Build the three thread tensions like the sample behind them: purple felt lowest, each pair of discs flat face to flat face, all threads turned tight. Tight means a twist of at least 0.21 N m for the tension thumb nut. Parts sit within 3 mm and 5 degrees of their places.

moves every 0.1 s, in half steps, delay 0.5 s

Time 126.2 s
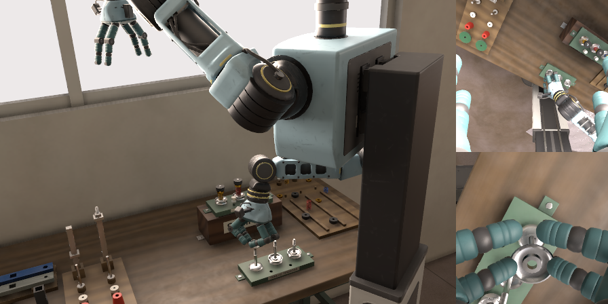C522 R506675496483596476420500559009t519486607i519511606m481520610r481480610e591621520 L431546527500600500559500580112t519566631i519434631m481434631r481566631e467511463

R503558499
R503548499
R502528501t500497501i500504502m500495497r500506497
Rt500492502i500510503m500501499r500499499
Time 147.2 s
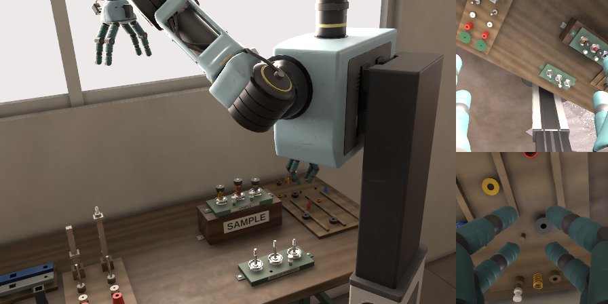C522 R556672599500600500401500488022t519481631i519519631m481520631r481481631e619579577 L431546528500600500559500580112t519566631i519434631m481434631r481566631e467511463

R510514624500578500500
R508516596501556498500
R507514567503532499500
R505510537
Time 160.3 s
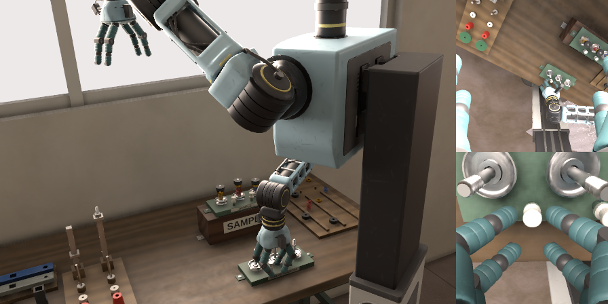C522 R521687492500600502592499540022t519481631i519519631m481518631r481482631e564614552 L431546527500600500559500580112t519566631i519434631m481434631r481566631e467511463

hold
hold
hold
Rt500497501i500503501m500503501r500497501
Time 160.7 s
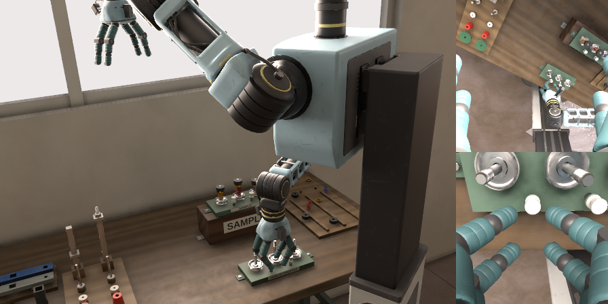C522 R521680492500600502592499540022t519481631i519519631m481519631r481481631e564613553 L431546527500600500559500580112t519566631i519434631m481434631r481566631e467511463

Rt500485504i500515504m500515504r500484504
Rt500469504i500532504m500532504r500468504
Rt500463500i500541500m500541500r500459500
Rt500467497i500535497m500535497r500465497
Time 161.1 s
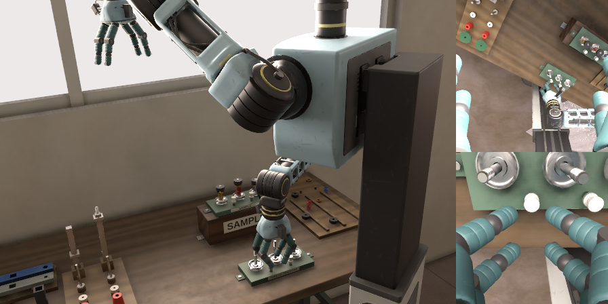C522 R521680492500600502592499540022t519481631i519519631m481519631r481481631e564613554 L431546527500600500559500580112t519566631i519434631m481434631r481566631e467511463

Rt500480496
hold
hold
Rt500500499i500501499m500500499r500500499
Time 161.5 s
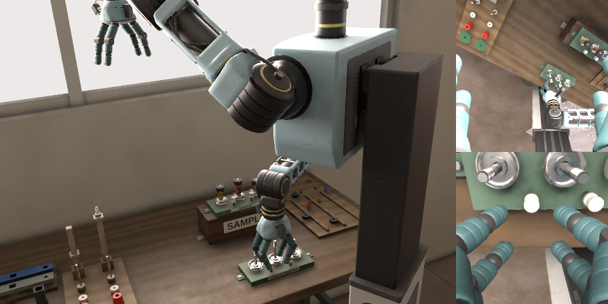C522 R521680492500600502592499540048t519467635i519531634m481531634r481469634e564613554 L431546527500600500559500580112t519566631i519434631m481434631r481566631e467511463

R502490501t500512499i500489499m500489499r500511499
R503478502t500512500
R505462511502502501500t500511500i500489500m500489500r500511500
R510454521502506501500t500512500i500489500m500489500r500511500
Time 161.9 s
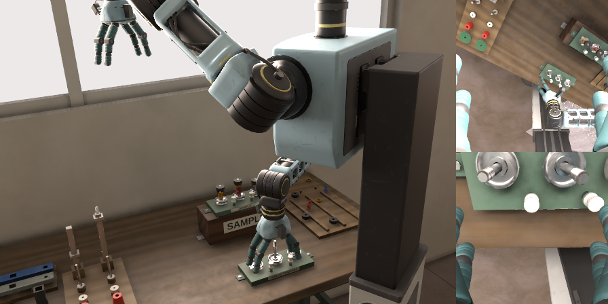C522 R521680492500600502592499540112t519435632i519564632m481564632r481436632e564613554 L431546527500600500559500580112t519566631i519434631m481434631r481566631e467511463

R516446534502510501500t500512498i500488499m500488499r500512499
R523446549503516499500t500511493i500489495m500489495r500511495
R531452566504524501500t500514485i500488488m500489488r500512488
R538462580506532502500t500515483i500483482m500483482r500517482
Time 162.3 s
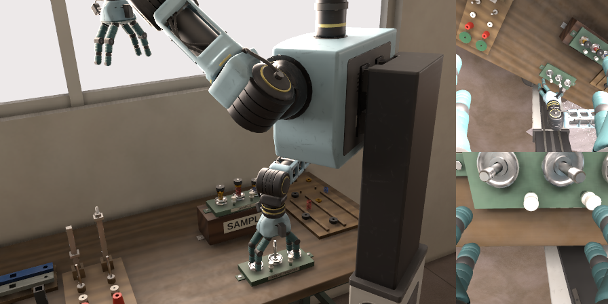C522 R522678493500600502592499540095t519445631i519556631m481556631r481444631e564613554 L431546527500600500559500580112t519566631i519434631m481434631r481566631e467511463

R545476592509540501500t500513486r500514484
R546488597511548502500t500509491i500489488m500488488r500511488e577474551
R549498600512552500500t500508495i500492492m500491492r500509492
R549504600512556500500t500501500i500498499m500498499r500502499
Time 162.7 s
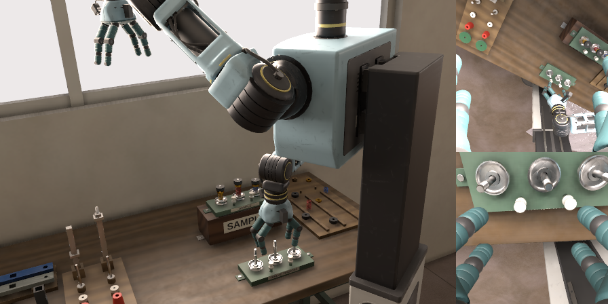C522 R524670498500600502594499534069t519458627i519543629m481544629r481456629e566611559 L431546527500600500559500580112t519566631i519434631m481434631r481566631e467511463

R552506599513558499500t500502499i500496498m500496498r500504498
R551510598513560499500t500502499r500503499
R551512598514562497500t500502499i500498498m500499498r500502499
R551514598514564497500i500498499m500498499r500502499
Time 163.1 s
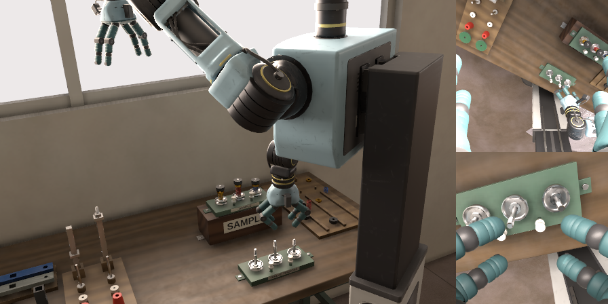C522 R530666512500600506599499513037t519474611i519528612m481528612r481472612e575607568 L431546528500600500559500580112t519566631i519434631m481434631r481566631e467511463

R552514596515564495500
R553516597513566494500
R553516597514566493500i500499500
R553518597513566492500
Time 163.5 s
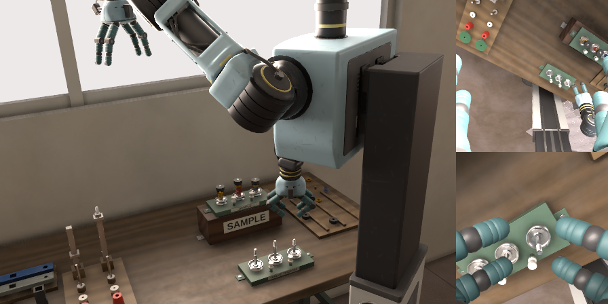C522 R538667528503599512598499482030t519478609i519524610m481523610r481477610e588602574 L431546528500600500559500580112t519566631i519434631m481434631r481566631e467511463

R551518598511566491500
R551518598510564492500
R549518597508562491500
R549518597508560491500
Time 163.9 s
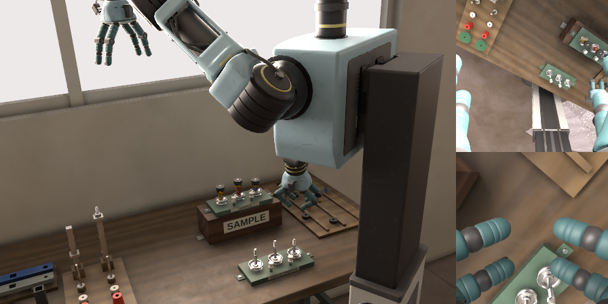C522 R546670543510598516586499449028t519478609i519522609m481522609r481478609e598595578 L431546528500600500559500580112t519566631i519434631m481434631r481566631e467511463

R546518595507554490500
R543520591505548492500
R538522580504538493500
R533520570503530495500
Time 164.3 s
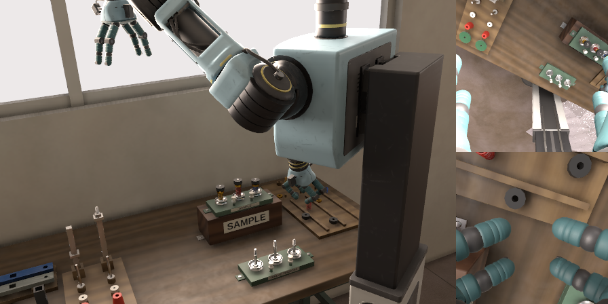C522 R554673559521596516563500422028t519478609i519522609m481522609r481478609e604588581 L431546528500600500559500580112t519566631i519434631m481434631r481566631e467511463

R525520553502520497500
R518516538
R510512521
hold
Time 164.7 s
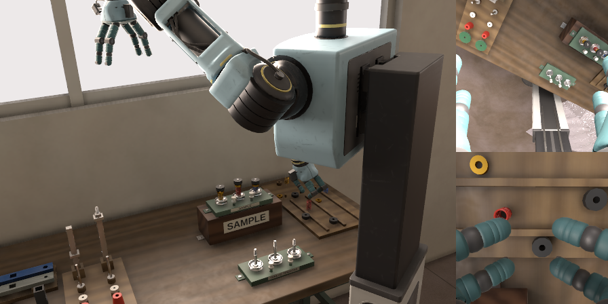C522 R561676574530595512538499408028t519478609i519522609m481522609r481478609e607583582 L431546528500600500559500580112t519566631i519434631m481434631r481566631e467511463

hold
hold
hold
R501498498
